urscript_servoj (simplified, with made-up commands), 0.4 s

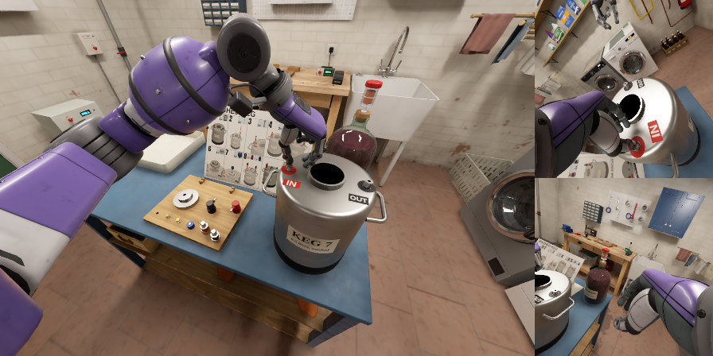R joints 117 95 -58 122 -78 64 -152, 435 -314 392, 17 32 -93, 97 10 21, 20, tips 15 29 125, 24 64 125, 6 64 125, -10 40 66. L joints 104 39 -54 111 84 -83 -9, 491 61 292, 14 8 -99, -29 96 3, 19, tips 14 -30 124, 24 -64 125, 6 -64 125, -10 -40 66. Torso joints 397. Base. Head 18 43. Camera 176 26 523, 70 23 -68, 32 -95 0
right: servoj([2.0470, 1.6666, -1.0107, 2.1228, -1.3691, 1.1136, -2.6447])
right: rq_move(202)
right: set_thumb([0.015, 0.029, 0.125])
right: set_index([0.024, 0.064, 0.125])
right: set_middle([0.006, 0.064, 0.125])
right: set_ring([-0.010, 0.040, 0.066])
left: servoj([1.8205, 0.6887, -0.9394, 1.9379, 1.4723, -1.4482, -0.1639])
left: rq_move(204)
left: set_thumb([0.014, -0.030, 0.124])
left: set_index([0.024, -0.064, 0.125])
left: set_middle([0.006, -0.064, 0.125])
left: set_ring([-0.010, -0.040, 0.066])
set_torso([0.397])
set_base([0.000, 0.000, 0.0000])
set_head([0.3224, 0.7431])

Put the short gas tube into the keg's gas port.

right: servoj([2.0484, 1.6658, -1.0087, 2.1258, -1.3705, 1.1158, -2.6405])
right: set_index([0.023, 0.065, 0.125])
left: servoj([1.8530, 0.7352, -0.8863, 1.9375, 1.5482, -1.4946, -0.1663])
left: rq_move(199)
left: set_thumb([0.016, -0.029, 0.125])
left: set_ring([-0.010, -0.040, 0.065])
